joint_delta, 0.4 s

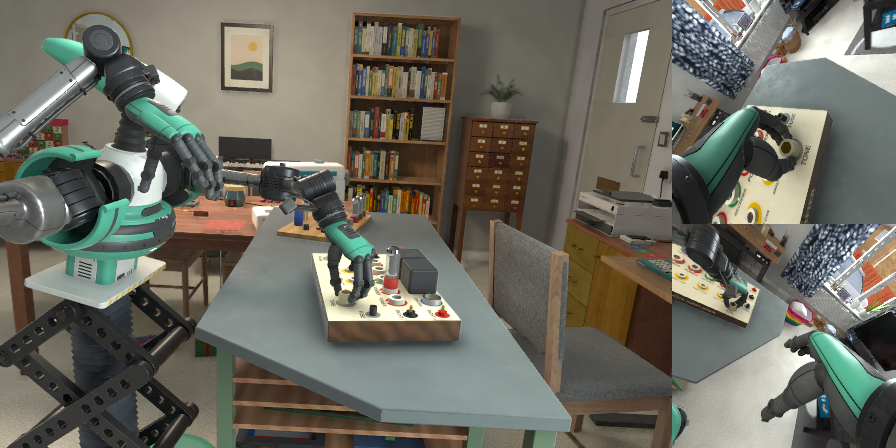R joints 131 91 -65 127 -79 104 -142, 340 -327 290, 1 0 -100, 100 0 1, 96, tips 15 -12 123, 21 106 124, 4 106 125, -13 107 122, -28 104 102. L joints 96 6 -78 75 60 -70 40, 587 -131 69, 0 -1 -100, -86 50 0, 22, tips 15 -27 124, 24 -65 125, 6 -64 125, -10 -43 56, -22 -42 51. Torso joints 197. Base. Camera 683 -1038 433, -13 96 -24, 99 15 5

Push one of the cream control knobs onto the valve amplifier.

R499499499498498499498500 L487500493498492510501483t504468487i497519493m499512495r500501500l500500500 B500500500
